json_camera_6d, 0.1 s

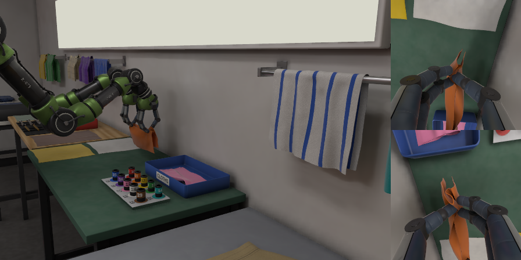R -201 -3 1564, -1 98 21, -86 10 -50, 0, tips 0 -7 143, 12 10 144, -12 9 145. L -296 -34 1710, -1 98 21, 84 -11 54, 0, tips 0 2 145, 12 -13 144, -12 -9 148. Base. Camera 487, 0 -98 -21
{"right": {"position": [-0.201, -0.003, 1.564], "rotation": [0.508, 0.188, -0.841, -0.862, 0.105, -0.497], "gripper": 0.000, "thumb": [0.000, -0.007, 0.143], "index": [0.012, 0.010, 0.144], "middle": [-0.012, 0.009, 0.145]}, "left": {"position": [-0.296, -0.034, 1.710], "rotation": [-0.549, -0.180, 0.816, 0.836, -0.109, 0.538], "gripper": 0.000, "thumb": [0.000, 0.002, 0.145], "index": [0.012, -0.013, 0.144], "middle": [-0.012, -0.009, 0.148]}, "base": [0.000, 0.000, 0.000]}

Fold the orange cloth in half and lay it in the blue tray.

{"right": {"position": [-0.188, -0.013, 1.545], "rotation": [0.485, 0.190, -0.854, -0.875, 0.099, -0.475], "gripper": 0.000, "thumb": [0.000, 0.011, 0.133], "index": [0.012, -0.004, 0.138], "middle": [-0.012, -0.007, 0.138]}, "left": {"position": [-0.284, -0.044, 1.691], "rotation": [-0.549, -0.180, 0.816, 0.836, -0.108, 0.538], "gripper": 0.000, "thumb": [0.000, -0.022, 0.129], "index": [0.012, -0.003, 0.140], "middle": [-0.012, 0.015, 0.136]}, "base": [0.000, 0.000, 0.000]}
